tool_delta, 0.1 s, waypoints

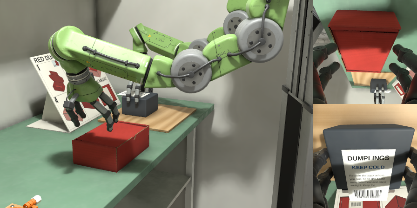R -62 412 1601, 0 100 0, -39 0 -92, 119, tips 19 -63 149, 18 72 145, -18 72 145, -18 -62 148. L -169 350 1078, 19 90 39, -92 2 40, 90, tips 18 53 147, 18 -53 147, -18 -53 146, -18 53 147. Base. Camera 489, 0 27 96, 100 -1 0

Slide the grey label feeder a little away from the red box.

R499494501500500500504t500493500i500500502m500500502r500493500 L498501501500501500501t500499500i500501500m500501500r500500500 B500500500
